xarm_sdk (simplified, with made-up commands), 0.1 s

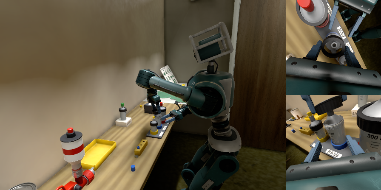R 319 -86 66, 78 57 -25, 57 -81 -8, 71. L 372 -65 147, -16 -15 -98, -69 73 0, 63. Base. Camera 66 1090 606, 32 -91 -28, -95 -32 -5
right.set_servo_cartesian([318.6, -85.9, 66.3, -162.8, -74.7, 18.5])
right.set_gripper_position(548)
left.set_servo_cartesian([371.7, -65.4, 147.5, -179.8, -12.5, -136.6])
left.set_gripper_position(487)
base.move(0.0, 0.0, 0.0)

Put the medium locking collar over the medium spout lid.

right.set_servo_cartesian([327.4, -84.2, 67.3, -174.1, -79.3, 22.3])
left.set_servo_cartesian([371.0, -65.7, 136.6, -180.0, -12.7, -135.4])
left.set_gripper_position(461)
base.move(-0.1, 0.1, 0.0)
